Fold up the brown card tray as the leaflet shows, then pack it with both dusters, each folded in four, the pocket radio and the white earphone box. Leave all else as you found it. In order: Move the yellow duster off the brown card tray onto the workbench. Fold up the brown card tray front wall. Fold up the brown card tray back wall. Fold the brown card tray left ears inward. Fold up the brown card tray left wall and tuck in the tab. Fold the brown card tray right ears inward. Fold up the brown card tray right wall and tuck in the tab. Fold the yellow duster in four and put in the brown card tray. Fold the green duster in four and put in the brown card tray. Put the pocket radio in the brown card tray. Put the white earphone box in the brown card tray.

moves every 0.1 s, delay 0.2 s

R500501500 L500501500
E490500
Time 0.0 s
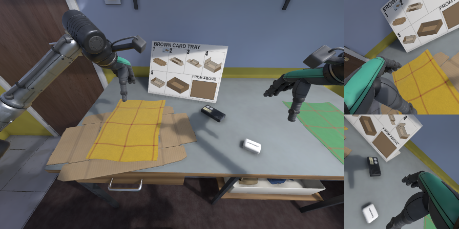C543 R584561324501600500501500600096t515488623i521606624m504606625r487607622l472604602e628540231 L461563349500600499500499400096t515512623i521394624m504394625r487393622l472396602e402555277 E500532

E466500
E431500
R500501499 E398500
E377500
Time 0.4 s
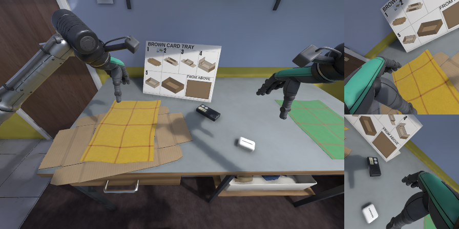C543 R574562333501600500491500600096t515488623i521606624m504606625r487607622l472604602e626540245 L448563345500600499510499401096t515512623i521394624m504394625r487393622l472396602e397555267 E494532

E372500
E386500
E416500
hold
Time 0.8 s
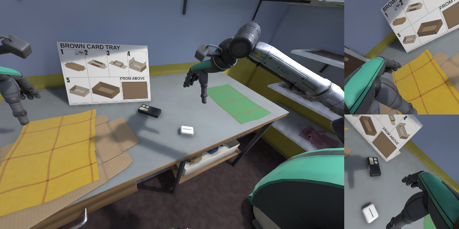C541 R513562355500600501444500583096t515488623i521606624m504606625r487607622l472604602e602541303 L397564305501600500557499418096t515512623i521394624m504394625r488393622l472396602e390556213 E465532

hold
hold
hold
hold
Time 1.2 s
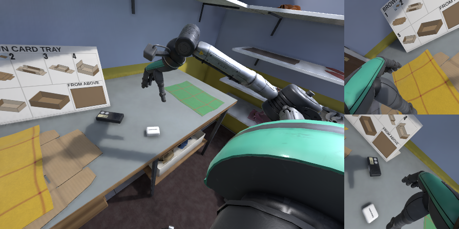C539 R492563355500600501431500573096t515488623i521606624m504606625r487607622l472604602e588541319 L386565287501600500569499428096t515512623i521394624m504394625r487393622l472396602e394557195 E455532

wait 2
E506502
E528508
E561517
E596526
E621533
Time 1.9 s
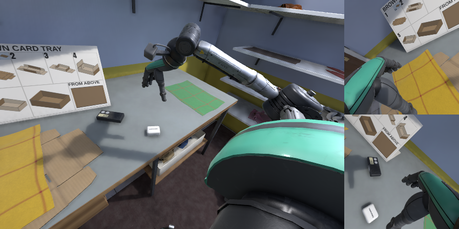C541 R498562356500600501435500576096t515488623i521606624m504606625r487607622l472604602e592541314 L389564293501600500566499425096t515512623i521394624m504394625r487393622l472396602e392556200 E458533

E629535
E619533
E591525
E555515
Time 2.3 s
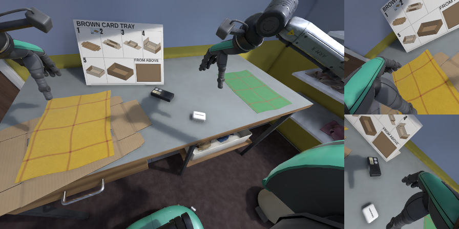C551 R557559344501600500477500597096t515488623i521606624m504606625r487607622l472604602e622537264 L431560338500600499524499403096t515512623i521394624m504394625r487393622l472396602e392552254 E485540

hold
hold
hold
hold
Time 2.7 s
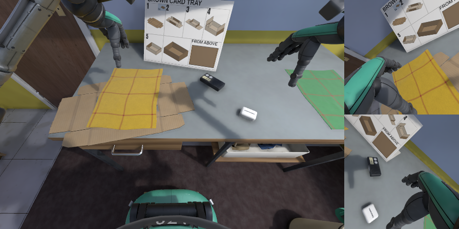C555 R584557328501600500501500600096t515488623i521606624m504606625r487607622l472604602e628535235 L460559352500600499500499400096t515512623i521394624m504394625r487393622l472396602e402551280 E500544

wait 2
B500502500
B500509500
B500522500
B500536500
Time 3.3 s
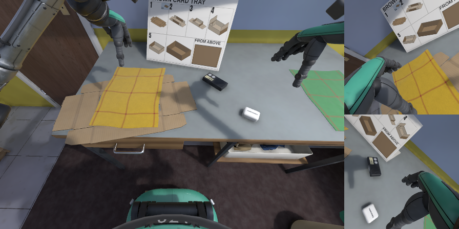C555 R584557327501600500501500600096t515488623i521606624m504606625r487607622l472604602e626535234 L461559352500600499500499400096t515512623i521394624m504394625r488393622l472396602e401551280 E500544

B500547500
B500554500
B500558500
B500558500
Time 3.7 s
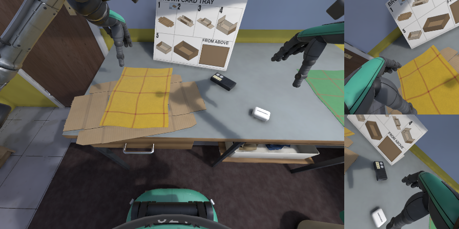C555 R584557327501600500501500600096t515488623i521606624m504606625r487607622l472604602e625535234 L461559352500600499500499400096t515512623i521394624m504394625r487393622l472396602e399551280 E500544

B500555500
B500547500
B500536500
B500523500
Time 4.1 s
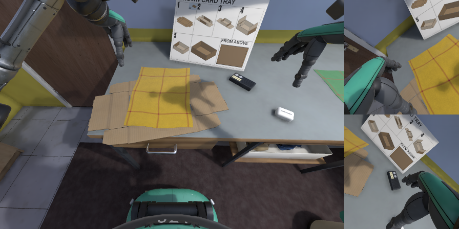C555 R585557327501600500501500600096t515488623i521606624m504606625r487607622l472604602e626535234 L461559352500600499500499400096t515512623i521394624m504394625r487393622l472396602e400551280 E500544

hold
hold
hold
hold
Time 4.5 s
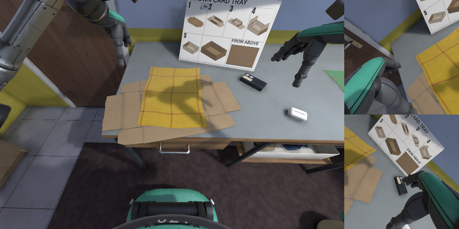C555 R585557327501600500501500600096t515488623i521606624m504606625r487607622l472604602e629535234 L461559352501600499500499400096t515512623i521394624m504394625r487393622l472396602e403551280 E500544

hold
hold
hold
hold
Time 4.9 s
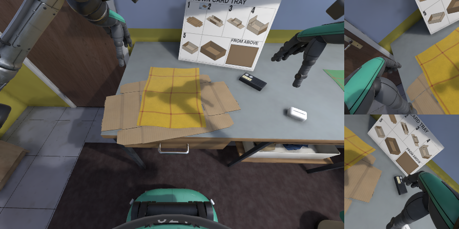C555 R585557327501600500501500600096t515488623i521606624m504606625r487607622l472604602e628535234 L461559352500600499500499400096t515512623i521394624m504394625r487393622l472396602e402551280 E500544

hold
R497501500500500502500
R491502500500501506500
R483504501499502512500
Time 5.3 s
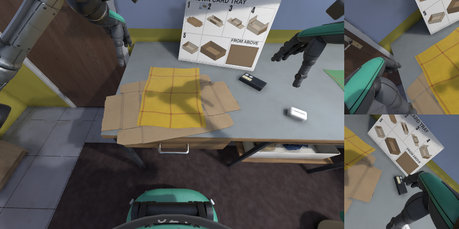C555 R584557327500600500501500600096t515488623i521606624m504606625r487607622l472604602e628535234 L461559352500600499500499400096t515512623i521394624m504394625r487393622l472396602e402551280 E500544

R476504502498503517500
R468503502497504523500e499507504
R460500502495505530500e499506504
R455496501493507535500e498508505
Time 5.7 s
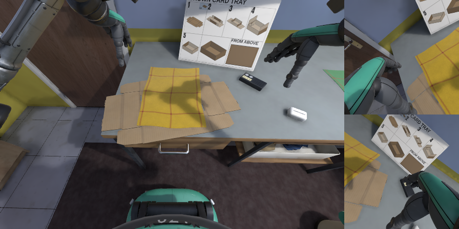C555 R576558328482598499504502600096t515488623i521606624m504606625r487607622l472604602e627538236 L461559352500600499500499400096t515512623i521394624m504394625r487393622l472396602e402551280 E500544

R451491502490509541500e497511507
R449484502486511546500e497513506
R451476503481512551500e496514508
R456468506476514554500e496514507
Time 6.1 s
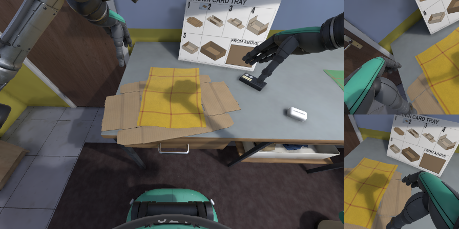C555 R555555329435575494510517598096t515488623i521606624m504606625r487607622l472604602e626542238 L461559352500600499500499400096t515512623i521394624m504394625r487393622l472396602e402551280 E500544

R463462510470515558500e494516509
R473458515464515561500e493517509
R484459522458514564500e492518510
R495464528452512565500e491519511
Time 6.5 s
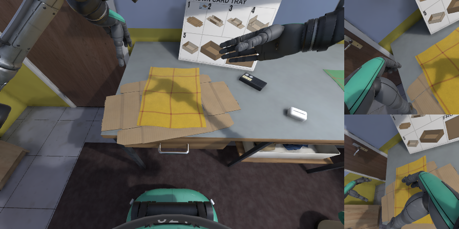C555 R536538332400504497500556583096t515488623i521606624m504606625r487607622l472604602e624549242 L461559352500600499500499400096t515512623i521394624m504394625r487393622l472396602e402551280 E500544

R504474534447510566500e490520511
R510489539443508567500e489520511
R511506542440506567500e487519513
R508526541437503567500
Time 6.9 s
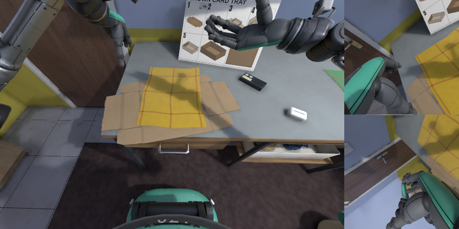C555 R536522346436433538445574538096t515488623i521606624m504606625r487607622l472604602e620557247 L461559352500600499500499400096t515512623i521394624m504394625r487393622l472396602e402551280 E500544

R502543537435502566500
R492554531434501564500
R483554523436502561500
R478545517440505554500e483504525
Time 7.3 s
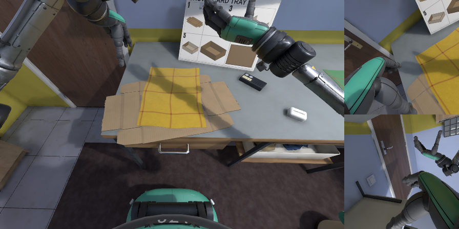C555 R541535364499464593400508502096t515488623i521606624m504606625r487607622l472604602e613565253 L461559352500600499500499400096t515512623i521394624m504394625r487393622l472396602e402551280 E500544

R480533512447509545500e485496528
R485524508454512535500e486491528
R489521502459514528500e487490525
R490519497462514523500e487489523
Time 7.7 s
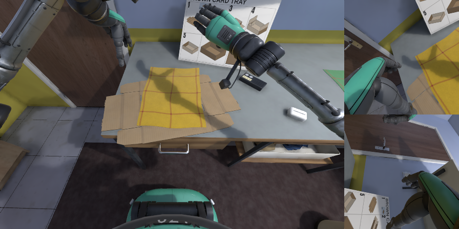C556 R534554371506545589420448531096t515488623i521606624m504606625r487607622l472604602e606565263 L461559352500600499500499400096t515512623i521394624m504394625r487393622l472396602e402551280 E500544

R490519491465514519500e487489521
R491516487467514515500e488489519
R493515484470514511500e488489517
R496513484474514508500e490490515
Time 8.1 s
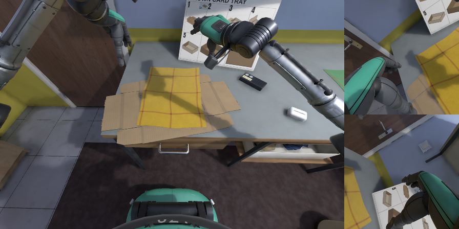C556 R530564368500585553449454572096t515488623i521606624m504606625r487607622l472604602e601561272 L461559352500600499500499400096t515512623i521394624m504394625r487393622l472396602e402551280 E500544

R501513485477514504500e491491512
R506512487480513502500
R509510489484512500500
R509510490487511499500
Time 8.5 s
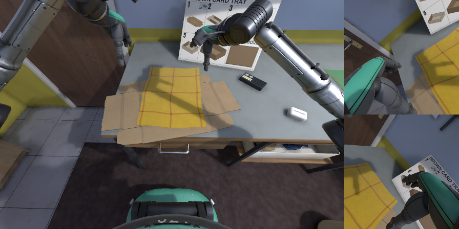C555 R529570360498598520470480593096t515488623i521606624m504606625r487607622l472604602e598558276 L461559352500600499500499400096t515512623i521394624m504394625r487393622l472396602e402551280 E500544

R509508492490509499500
R507506494492506499500
R505504496495504499500
hold
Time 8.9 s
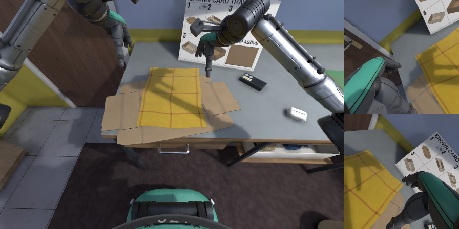C555 R533573356499600504484496599096t515488623i521606624m504606625r487607622l472604602e596558278 L461559352500600499500499400096t515512623i521394624m504394625r487393622l472396602e402551280 E500544

R501501499499501500500
hold
R500501500
hold
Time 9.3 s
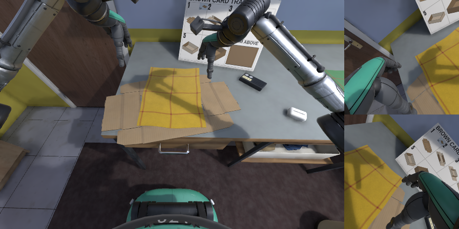C555 R534574355500600500487500599096t515488623i521606624m504606625r487607622l472604602e596558278 L461559352500600499500499400096t515512623i521394624m504394625r487393622l472396602e402551280 E500544

hold
hold
hold
R499502500
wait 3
R500502499 L501503500
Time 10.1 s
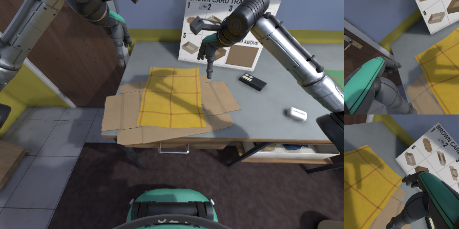C555 R534574355500600500487500599096t515488623i521606624m504606625r487607622l472604602e596558278 L461559352500600499500499400096t515512623i521394624m504394625r487393622l472396602e402551280 E500544

R500503499t500502501i500498501m500498500r500498500l500498501 L502506501t500498501i500502501m500502500r500502500l500502501
R499505500t500505501 L503510501500501500500t500495502i500503501
R498508500t500502501l500499501 L504513502500502500500t500498501i500502501r500502500l500501501
R498510500t500505501i500497501m500499500r500497500l500499501 L505517503500503500500t500495501i500503501r500503500l500501501
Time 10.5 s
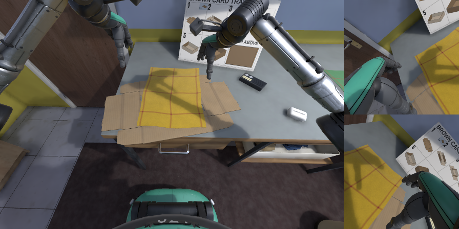C555 R533575355500600500487500599096t515490624i521604625m504605625r488605622l472603603e596558278 L462561353500600499499499400096t515510624i521396625m504395625r488395622l472397603e402552280 E500544

R498511499t500512502i500493502m500497500r500495500l500497502 L506519503t500488503i500506502m500503501r500505500l500503502
R498511500t500503500i500496500m500495500l500498501 L506520503500502500500t500497500i500503500m500505500l500502501
R498511500t500502500i500497500m500495500r500495500l500497502 L506519503501502500500t500498500r500505500l500503502
R498510500i500498499m500495500l500497501 L506520503501503500500i500501499m500504500l500503501
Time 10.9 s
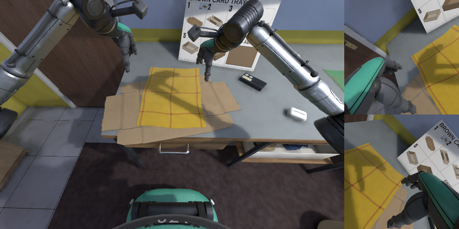C555 R533579355500600500487500599086t515499625i521598626m504602625r488601622l472600604e596560277 L464568354500600499496499400087t515501626i521402626m504398626r488399622l472400604e403554279 E500544

R498511499t500506500i500498500m500498500r500495500l500496502 L506520503500503500500t500499499i500503499m500505500r500505500l500504502
R498511499t500520501i500491501m500495500 L506520503500502500500t500498499i500505500m500505500l500502501
R498511500t500503500i500497500r500496500l501500500 L506519503500502500500t500497500i500505500m500504500r500505500l500502501
R498511500t500499499i500497499m500495500r500497500l500497501 L507519503500502500500i500501500m500500499l500503501
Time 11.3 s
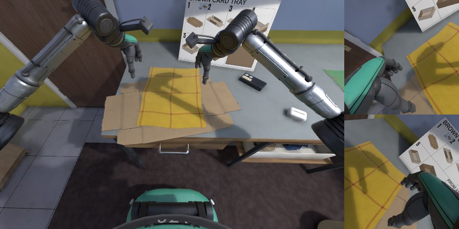C555 R532583355500600500487500599078t515503625i521595626m504597625r488595622l472596606e596561276 L466576355500600499492499400082t515501625i521405625m504404625r488405622l472403606e404558279 E500544

R498512500t500495499i500499499m500495500r500495500l500496502 L506520504500503500500t500490501i500506501m500503500r500505500l500505502
R498512500i500497499m500495500l500497501 L506520504t500499500i500502500m500502500r500502500l500502501
R498511500t500508500i500496500m500497500r500495500l500497501 L506520503501502500500t500498499i500504500m500505500r500505500l500502501
R498511500t500501500m500498500r500498500l500498501 L506520502501502500500t500499499i500502499m500505500
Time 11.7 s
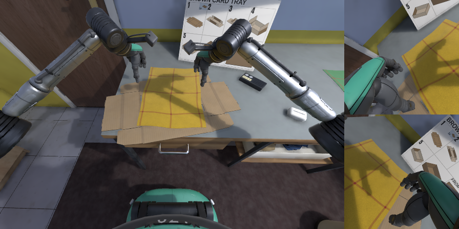C555 R531587355500600500487500599072t515504625i521591625m504591625r488591622l472591608e595563276 L469584357500600499489499401072t515495625i521410626m504407625r488409622l473410609e405561278 E500544

R498511499t500504500i500496500m500498500r500496500l500497501 L505519503501502500500i500504500m500505500r500505500l500503500
R498513499t500514499i500490500m500494500 L505519502500502500500t500495500i500504500m500505500
R498515500t500503500i500496500m500495500r500496500l500496500 L504518501t500490500i500505500m500503500r500503500l500503500
R498516500t500501500i500497500m500499500l500499499 L503518501t501478498i500511499m500506499
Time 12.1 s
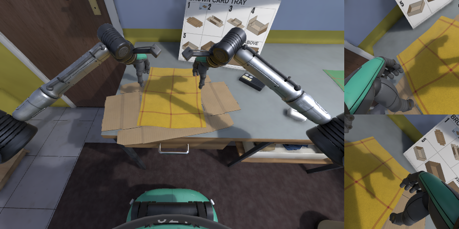C555 R530592355500600500487500599061t515510625i521585625m504588625r488586622l473587610e595565275 L471591358500600500486500401066t515494624i521413625m504413625r488414622l473413609e407564277 E500544

R498516500t500496500m500497500r500497500l499499499 L502517500t500497500i500503500m500504500r500503500l500503500e499502498
R499515500l499501499 L501516500t500496500i500504500m500504500l500502500
R499513500l499502498 L500513500t499509501i500497501m500501501
R499510500 L501511500
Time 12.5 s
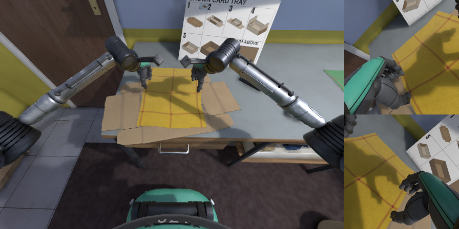C555 R529598355500600500487500599056t515512624i521582625m504583625r488583622l473581611e594567274 L472598358500600500486500401050t516483624i521420625m504418625r488417622l473416609e407565277 E500544

R499507500 L501507500i500498500
hold
R500502499
hold
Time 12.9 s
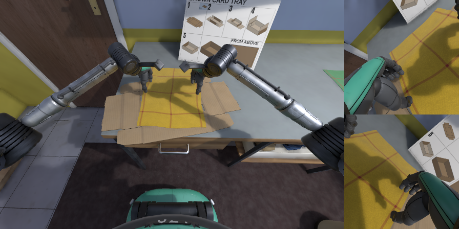C555 R529601355500600500487500599055t515512624i521582625m504582625r488583622l472584609e594568273 L472601358500600500486500401055t515488625i521418625m504418626r488418622l473416609e407566276 E500544

hold
hold
R500501500
hold
L499502499
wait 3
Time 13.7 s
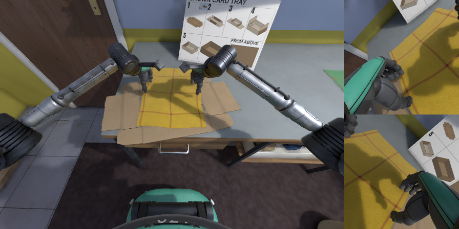C555 R529601355500600500487500599055t515512624i521582625m504582625r488583622l472584609e594568273 L472601358500600500486500401055t515488625i521418625m504418626r488418622l473416609e407566276 E500544

R500502500 L500502500
R500503500 L501503500
R500505500 L501505499
R500507500 L500507499
R500508499 L500508499
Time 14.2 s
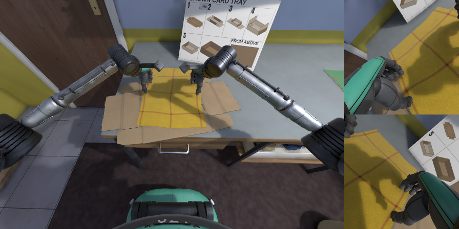C555 R529602355500600500487500599055t515512624i521582625m504582625r488583622l472584609e594568273 L472602358500600500486500401055t515488625i521418625m504418626r488418622l473416609e407567276 E500544

R500509499 L500508500
R500508500e502499500 L501508499
R500508500 L500508499
R500506500 L500506499
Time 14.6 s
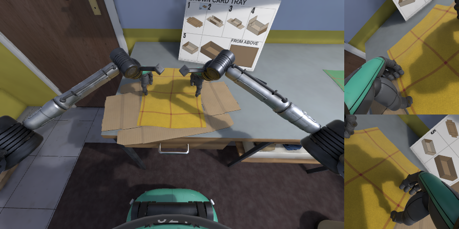C555 R529605355500600500487500599055t515512624i521582625m504582625r488583622l472584609e594569273 L472605358500600500486500401055t515488625i521418625m504418626r488418622l473416609e407568275 E500544

R500504500 L500504500
hold
hold
hold
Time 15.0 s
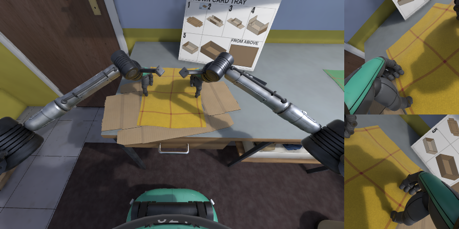C555 R529606355500600500487500599055t515512624i521582625m504582625r488583622l472584609e594569273 L472606358500600500486500401055t515488625i521418625m504418625r488418622l473416609e407568275 E500544

R500503500 L500505499
R500505500t499500500 L500506499
Lm499500500
Rm499499500 Lm499500500
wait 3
R500504500t500503500i500498500m500499500r500495500l500496500 Lt501497500i500502500m500501500r500505500l500505500
Rt501511499i500495500m501497500r500494500l500494500 L499505500t501490499i500505500m500503500r500506500l500506500
R501503500t502521497i500489499m501494499 Lt502480497i500510499m501505499
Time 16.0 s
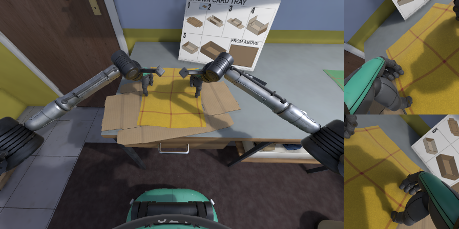C555 R529606355500600500487500599055t515512624i521582625m503582625r488583622l472584609e594569273 L472606358500600500486500401055t515488624i521418625m504418625r488418622l473416609e407568275 E500544

Rt503532493i500484498m501490499r500497500l500497500 Lt502469494i500515498m501509499r500503500l500503500
Rt502529492i500484497m500489498r500495500l500496500 Lt502471492i500517497m500511498r500504500l500504500
Rt501514496i500490498m500491499r500492500l500493500 Lt501486496i500512498m500509499r500507500l500507500
R500502500t499498502i500497500m499494500r500491500l500491500 Lt500501501i500506500m500506500r500509500l500508500
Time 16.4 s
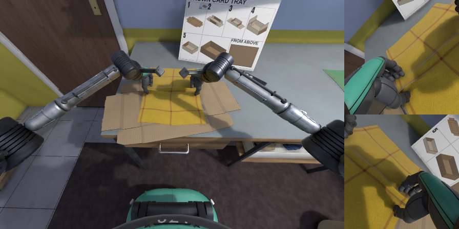C555 R529606355500600500487500599021t517536620i521569624m505576624r488577622l472578609e594569272 L472606358500600500486500401024t516465621i521429624m504425624r488424622l473422609e407568275 E500544

Rt499492504i500501501r500495500l500494500 Lt499508504i500500501m500502501r500506500
Rt499486505i500506502m500502501r500501500l500501500 Lt499514505i500495502m500497502r500499500l500499500
Rt499481504i500510502m500505501r500507500l500507500 Lt499519504i500490501m500494501r500493500l500494500
Rt499481503i500511501m500506501r500507500l500508500 Lt499518503i500489501m500493501r500492500l500492500
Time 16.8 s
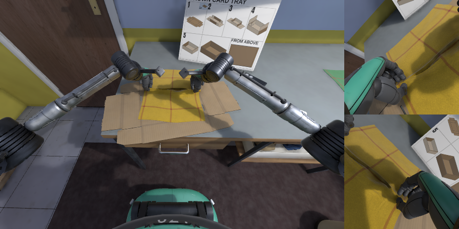C555 R529606355500600500487500599012t516539620i521563623m504569624r488568622l472570609e594569273 L472606358500600500486500401013t516462621i521436624m504432624r488432622l473430609e407568275 E500544

Rt499485502i500510501m500506501r500505500 Lt499515502i500489501m500493501
Rt499488501m500505501 L500504500t499512501i500493501m500495501
Rt499491501i500502500m500504501 Lt499511501i500495501
Rt499492501i500499500
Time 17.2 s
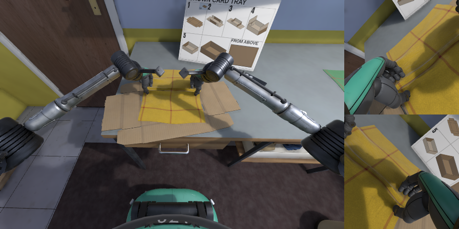C555 R529606355500600500487500599038t515522624i521576625m504575625r488575622l472577609e594569273 L472606358500600500486500401038t515477624i521425625m504425625r488424622l473422609e407568275 E500544

Rt500498501i500497500m500499501r500499500l500499500 Lt500502500i500501500m500501500r500502500l500502500
Rt500506500i500498500m500499500r500496500l500496500 Lt501493500i500503500r500505500l500505500
Rt501515497i500495499m500497499 Lt501483497i500508498m500504499
Rt502524495i500491499m500494499r500496500l500496500 Lt502475495i500512498m500506499
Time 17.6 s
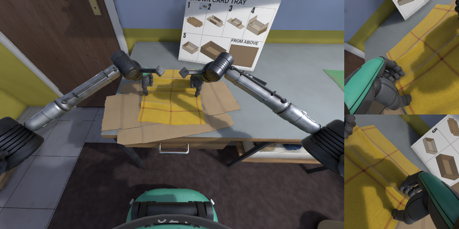C555 R529606355500600500487500599044t515516625i521575625m504576625r488575622l472577609e594569273 L472606358500600500486500401045t515484624i521423626m504424625r488425622l473423609e407568275 E500544

Rt502524494i500490498m500493499 Lt502474493i500514497m500507498r500502500l500502500
Rt501515496i500492498m500494499r500497500l500497500 Lt502484495m500506499r500503500l500503500
Rt500504500i500496500m500495500r500495500l500495500 Lt500496500i500505500m500505500r500505500l500505500
Rt499496503i500500501r500495500l501495500 Lt499506503i500501501m500502501r500505500l500505500
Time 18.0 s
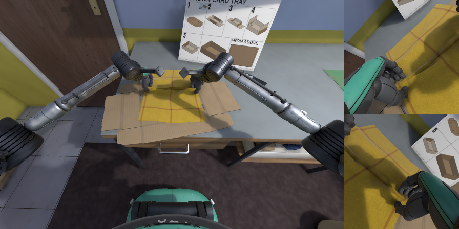C556 R529606355500600500487500599013t517540620i521566624m504570624r488571622l472573609e594569272 L472606358500600500486500401011t516458619i521435623m504430623r488429622l472427609e407568275 E500544

Rt499493503r500496500l501496500 Lt499508504i500500501r500504500l500504500
Rt499492503i500502501m500500501r500499500l500499500 Lt499509503i500498501r500501500l500501500
Rt499490502i500503501m500501501r500502500l500502500 Lt499511503i500496501m500499501r500498500l500498500
Rt500489502i500504501r500504500l500504500 Lt499512502i500495501m500498501r500496500l500496500
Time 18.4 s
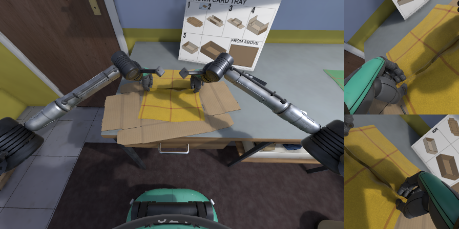C555 R529606355500600500487500599013t516538622i521564624m504567624r488565622l473567609e594569273 L472606358500600500486500401012t516462621i521437624m504433624r488435622l472433609e407568275 E500544

Rt500490502i500504501 Lt500511502i500494501
Rt500491502m499501501 Lt500510502i500495501m499498501
Rt500494501i500501500m499500500r500499500l500499500 Lt500506501i500498501m499500501r500501500l500501500
Rm499499501 Lt500503501i500498501m500499501r500502500l500502500
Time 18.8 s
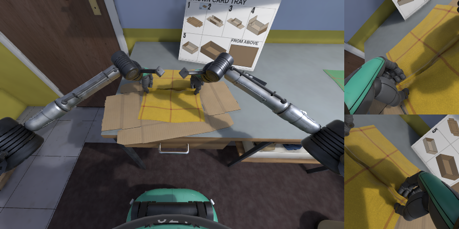C555 R529606355500600500487500599024t515529624i521568625m504568625r488569622l473571609e594569273 L472606358500600500486500401024t515471624i521433625m504432625r488431622l472429609e407568275 E500544

Rt500495501i500499500 Lt500496500i500502500m500501500r500505500l500505500
Ri500499500 Lt501490498i500504499m500502499
Rt499500500i500498500m500498500r500498500l500498500 Lt501488497i500506498m500503499r500504500
Rt500506499i500498499m501497499r500494500l500494500 Lt501485496i499508498m500504499l500502500
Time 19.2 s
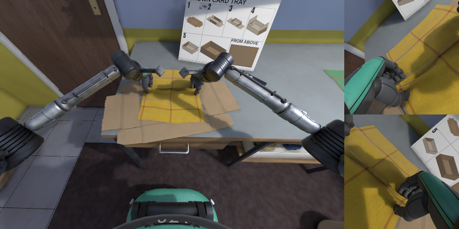C555 R529606355500600500487500599027t515525625i521568625m503568626r488568622l472570609e594569273 L472606358500600500486500401026t515473624i521432626m504432625r488434622l472432609e407568275 E500544

Rt501514496i500494498m501495498 Lt501491498i499506499
Rt502520494i500491498m501495498 Lr500501500l500502500
Rt502519494i500491498m500495498l500498500 Li500503500m500502500r500502500l500502500
Rt501516494i500492498m500495499r500499500 Lt500499500m500502500r500503500l500503500
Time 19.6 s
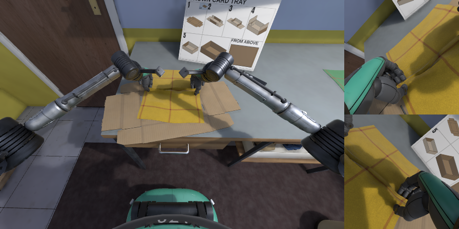C555 R529606355500600500487500599016t516533623i521564624m504564624r488562622l472565609e594569273 L472606358500600500486500401006t516458621i520439624m504436624r488437622l472435609e407568275 E500544

Rt501512495i499492498m500495499r500498500l500498500 Lt500498499m500502500
Rt501511496r500497500l500498500 Lt500496499i500503499m500502500r500502500l500502500
Rt501513495i499491497m500495499l500497500 Lt500494498i500505499m500503500
Ri500491497m500495499r500497500l500497500 Lt501489496i500507498m500504499r500501500l500501500
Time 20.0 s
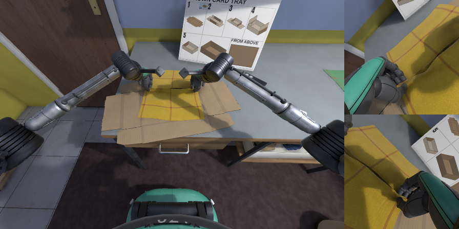C555 R529607355500600500487500599001t517544620i521559624m504560623r488561622l472563609e594569273 L472606358500600500486500401004t516458621i521440624m504438624r488440622l472438609e407568275 E500544

Rt501513494i500489496m500494498r500497500l500497500 Lt502486494i500510497m500505499r500501500l500501500
Rm500494498 Lt502483492i499512496m500505498r500502500l500502500
Rt502517492i500487496m500493498 Lt503480490i499514495m501506498
Rt502520490i499485495m500492498 Lt503479489i499515495m501506498
